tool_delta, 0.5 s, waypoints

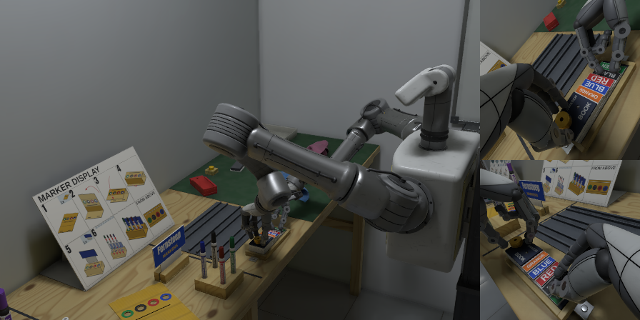R 86 882 1538, -3 75 -66, -100 -1 4, 2, tips 16 37 135, 17 62 136, 7 47 80, -11 43 72. L 26 859 1433, 0 100 0, 55 0 -84, 33, tips 14 -26 134, 26 -75 136, 6 -76 135, -11 -43 71. Base. Camera 916, -1 39 92, 100 3 0

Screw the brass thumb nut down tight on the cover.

R501500501500500500499t501504499i500500500m500501500r499500500 L499500498500500408501t500501500i500500500m500501500r500500501 B500499500
